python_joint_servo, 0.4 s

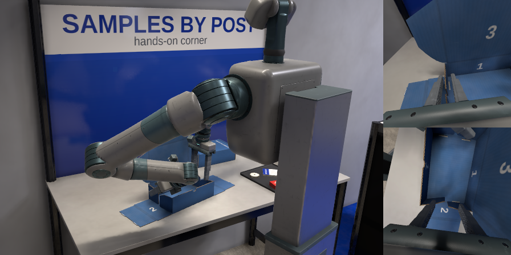R joints 88 26 -124 117 68 -61 9, 470 -110 882, 3 0 -100, 100 0 3, 71. L joints 56 30 -117 124 -10 -96 113, 502 121 855, 79 1 -61, 1 -100 0, 25. Torso joints 835. Base. Camera -625 965 1589, 70 -65 -30, -67 -74 3
right.servo_j([1.530, 0.447, -2.160, 2.048, 1.189, -1.062, 0.150])
right.gripper.move(0.071)
left.servo_j([0.971, 0.525, -2.043, 2.170, -0.176, -1.675, 1.972])
left.gripper.move(0.025)
torso.move(0.835)
base.move(0.000, 0.000, 0.000)

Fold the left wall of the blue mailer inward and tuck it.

right.servo_j([1.510, 0.446, -2.168, 2.035, 1.171, -1.051, 0.152])
right.gripper.move(0.072)
left.servo_j([0.988, 0.534, -2.032, 2.228, -0.163, -1.718, 1.950])
left.gripper.move(0.022)
torso.move(0.834)
